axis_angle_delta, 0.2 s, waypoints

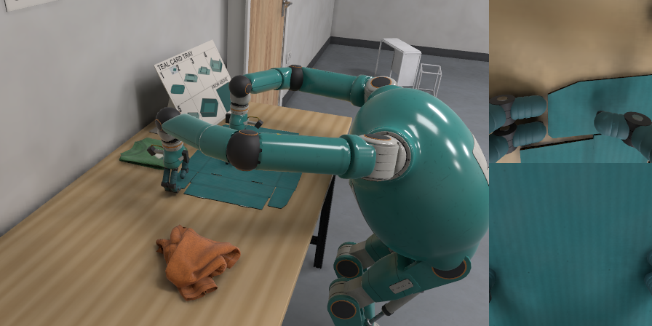R 536 -58 816, 0 0 -100, 3 100 0, 126, tips 0 -76 145, 12 74 146, -12 74 146. L 647 190 806, 0 -20 -98, -2 -98 20, 37, tips 0 27 129, 12 -26 131, -12 -27 131. Base. Camera 134 1285 1548, 24 -84 -48, -96 -29 3

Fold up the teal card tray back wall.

right position: 0.0 0.0 -0.7; rotation: -0.76 0.65 -0.06 0.6; gripper: 11.8; thumb: 0.0 0.6 0.2; index: 0.0 -0.2 0.2; middle: 0.0 -0.4 0.1
left position: 0.1 -0.4 0.0; gripper: 3.7; thumb: 0.0 0.0 0.0; index: 0.0 0.0 0.0; middle: 0.0 0.0 0.0
base: 0.0 0.0 0.0
